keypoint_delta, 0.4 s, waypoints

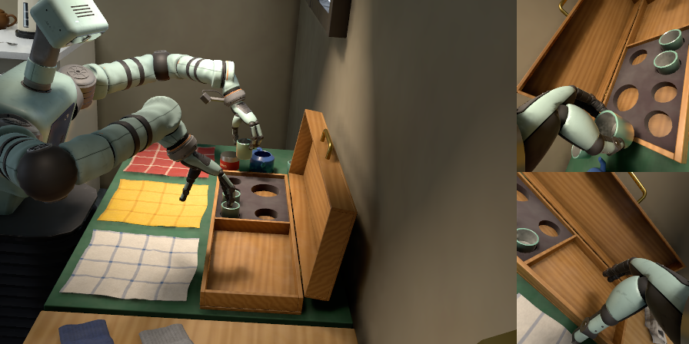R -70 549 1104, 0 100 0, 100 0 1, 81, tips 13 -10 103, 18 89 104, 3 90 105. L 6 570 1509, 1 100 0, -84 0 55, 39, tips 14 -11 105, 18 -62 106, 3 -63 105. Base. Camera 1483, 3 40 92, 100 -8 0

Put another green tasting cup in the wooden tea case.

R500500500 L472507407522500501478501496t501485498i500508498m500506498 B500500500
